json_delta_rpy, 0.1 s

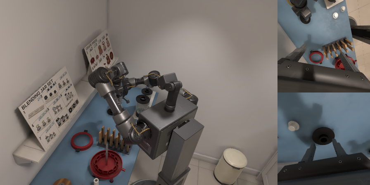R 649 -36 61, 22 26 -94, -75 66 0, 56. L 478 82 341, 0 0 -100, -100 5 0, 110. Base. Camera -522 870 1364, 56 -57 -60, -65 -75 10

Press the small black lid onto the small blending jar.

{"right": {"position": {"x": 1.7, "y": 1.9, "z": -6.6}}}
